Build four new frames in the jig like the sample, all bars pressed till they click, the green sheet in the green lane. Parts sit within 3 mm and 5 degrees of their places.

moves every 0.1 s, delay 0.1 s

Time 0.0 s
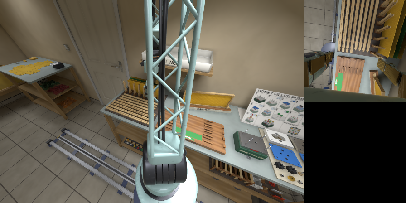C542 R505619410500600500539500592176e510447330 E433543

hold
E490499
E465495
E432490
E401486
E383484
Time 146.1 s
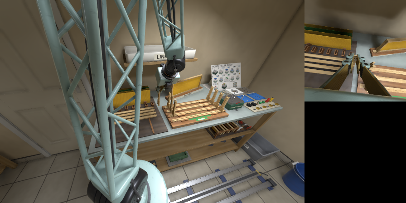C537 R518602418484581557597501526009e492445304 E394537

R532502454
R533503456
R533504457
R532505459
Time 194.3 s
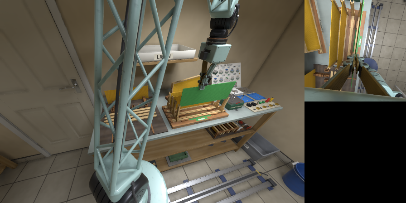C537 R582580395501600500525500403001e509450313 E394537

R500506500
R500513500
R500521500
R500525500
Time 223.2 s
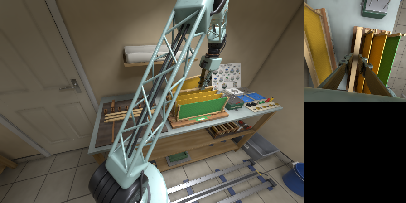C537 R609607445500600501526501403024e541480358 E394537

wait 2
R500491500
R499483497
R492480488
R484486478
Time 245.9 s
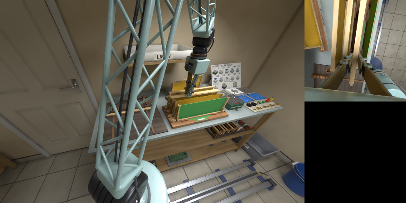C537 R570599407499600500526500403020e512454325 E394537

R516507501
R508506501
hold
hold
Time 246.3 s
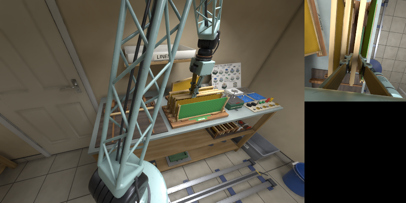C537 R578602408500600500526500403020e516456328 E394537

hold
hold
hold
R501504501
R500507501
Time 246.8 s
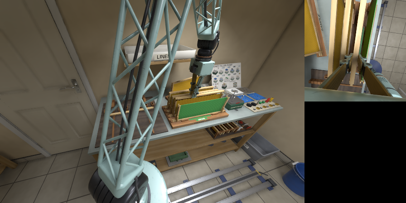C537 R578602408501600500526500403020e516456328 E394537

R500509501
R500509500
R500509499
R500508499
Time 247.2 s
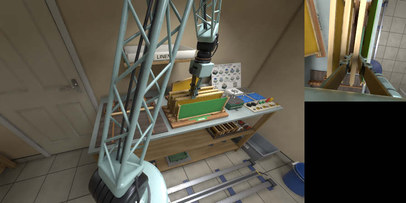C537 R578605409501600500526500403020e517457329 E394537

R499507500
R501508501
R500509500500500500500
R500511500
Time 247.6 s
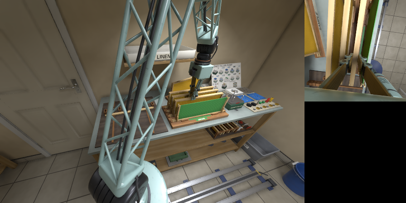C537 R578607409500600500526500403020e518457330 E394537

R500512500
hold
hold
R499506500
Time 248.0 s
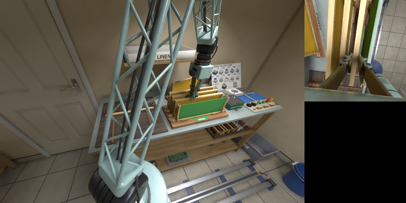C537 R578608409501600500526500403020e518457331 E394537

R499501501500500500510
R499500500500500500504
R499500500
hold
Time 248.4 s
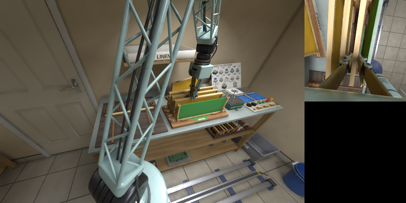C537 R578607409501600500526500403021e518457330 E394537

hold
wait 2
R500492500
R497484500
R487481499
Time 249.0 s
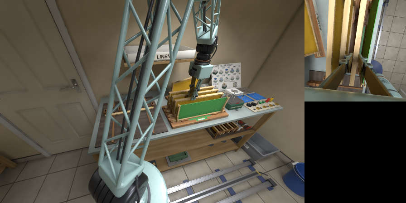C537 R577607408501600500526500403024e517457329 E394537

R475486497
R460492495
R449497494
R443501494
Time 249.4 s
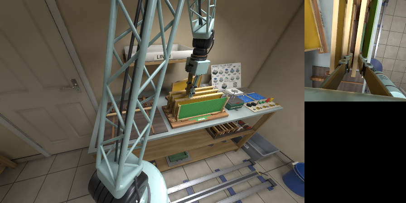C537 R568601407501600501526500403024e510453324 E394537

R443503494
R443505494
R443507494
R444510494
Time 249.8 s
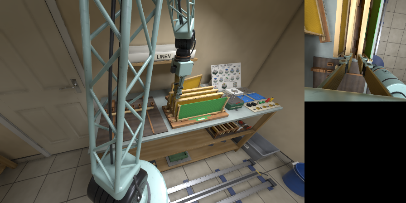C537 R547601405503600501526500403024e498449318 E394537

R444512495
R445515495
R445517495
R446518495
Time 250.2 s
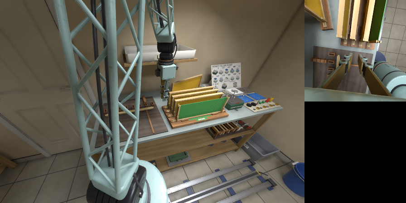C537 R522606402503600500525500403024e490448315 E394537

R446518495
R446519495
R445519496
R445519496
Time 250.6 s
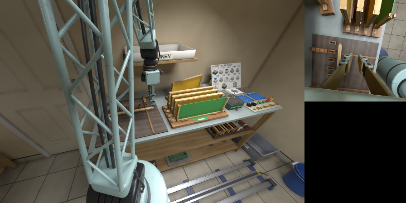C537 R499614400503600500525499403024e483447316 E394537

R446519496
R446519497
R445519497
R445519497
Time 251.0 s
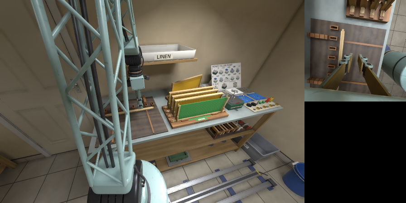C537 R477622398504600500526499403024e476448320 E394537

R445519500
R447520504
R450520510
R458520517
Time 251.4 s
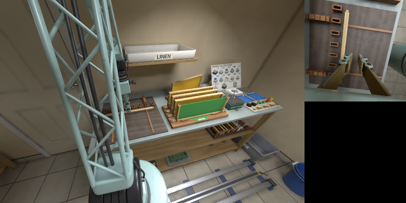C537 R454629398504600501526500403024e466451328 E394537

R467519524
R477518525
R484516522
R491513516
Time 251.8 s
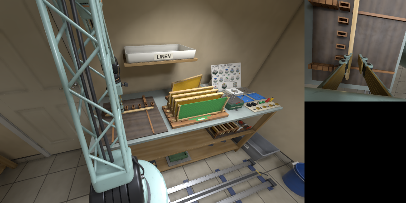C537 R441636405503600500526499403024e458457340 E394537

R496510511
R499505505501500502500
hold
hold
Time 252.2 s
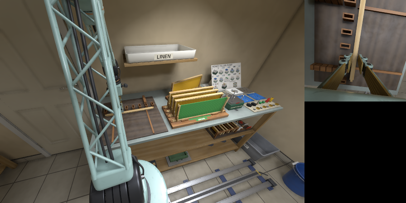C537 R438641411501600500526499403024e456460346 E394537

hold
hold
R500505500
R500510500
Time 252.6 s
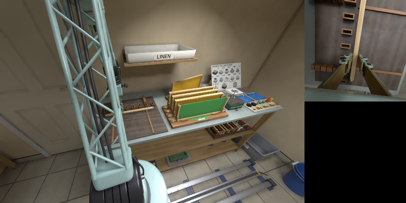C537 R438641411500600500526500403024e456460346 E394537

R500514500
R500513500
R500510501
R500507500
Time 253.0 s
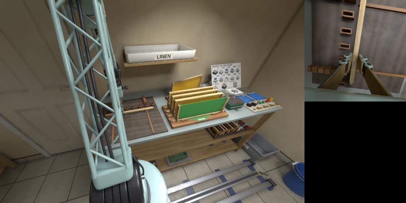C537 R438646411500600500526500403024e455462350 E394537

hold
hold
hold
R500500501500500500485
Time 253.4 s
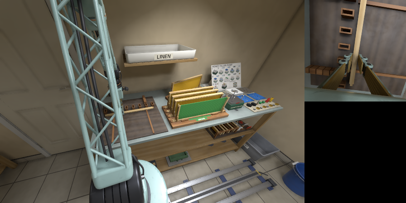C537 R438648411500600500526500403024e455463352 E394537

hold
R500500500
hold
R500495500
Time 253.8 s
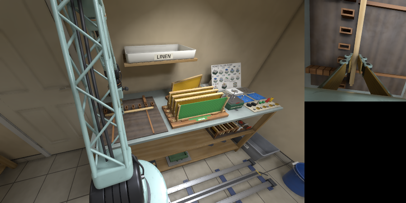C537 R438648411500600500526500403020e455463352 E394537

R500486500
R500483500
hold
R500499500499500500500
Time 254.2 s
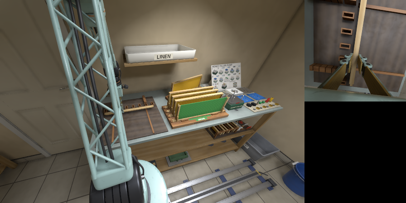C537 R438643411500600501526501403020e456461348 E394537

hold
hold
R503490493
R506479485
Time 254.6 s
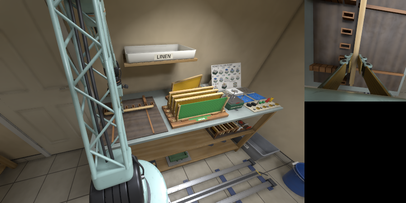C537 R438643411500600500526500403020e456461348 E394537

R514466477
R521460476
R528456476
R532456479499500499500
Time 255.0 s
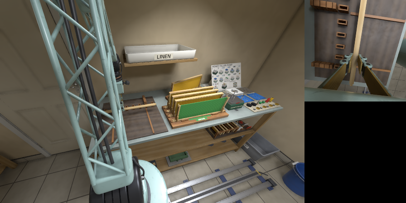C537 R443631403499600501526501403020e462453332 E394537

R536458481
R538458482
R540460485
R543462486
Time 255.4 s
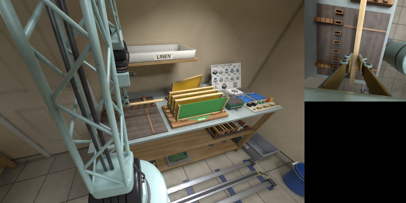C537 R457613395498600502526502403020e472446310 E394537

R547467488
R551472490
R555481495
R558488498
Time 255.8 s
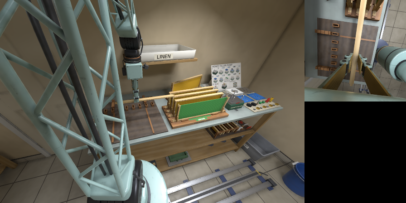C537 R478598389497600501526502403020e477443294 E394537

R559496501
R560499502
R560502503
R560503503
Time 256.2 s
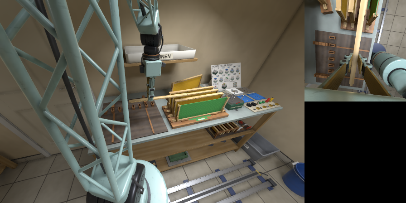C537 R502596390497600501526501403020e481443294 E394537

R561503504500500496500
R560503504
R560503504
R560503504
